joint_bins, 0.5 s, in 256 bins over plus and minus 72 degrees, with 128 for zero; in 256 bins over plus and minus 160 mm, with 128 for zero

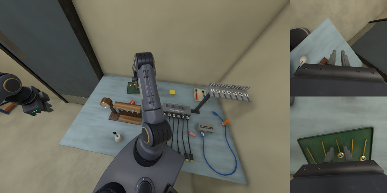R joints 29 48 -18 71 -2 51 15, 462 -536 29, -2 3 -100, 81 58 0, 31. L joints 1 43 54 76 -58 82 -54, 543 37 323, 28 -3 -96, 92 -29 28, 16. Torso joints 555. Base. Head -53 53. Camera 19 -60 741, 37 -48 -80, -79 -61 0

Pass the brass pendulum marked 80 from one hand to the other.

125 134 120 119 135 129 156 71 128 128 128 128 128 128 128 36 128 128 128 128 128 128
